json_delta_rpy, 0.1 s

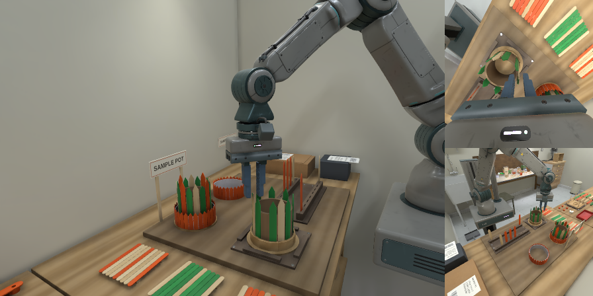R 390 347 149, 0 0 -100, 62 79 0, 18. Camera 110 801 363, 61 -76 -21, -78 -62 -4

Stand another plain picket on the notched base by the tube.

{"arm": {"position": {"x": -0.8, "y": -17.8, "z": 5.7}, "rotation": {"roll": 0.0, "pitch": 0.0, "yaw": -1.7}}}
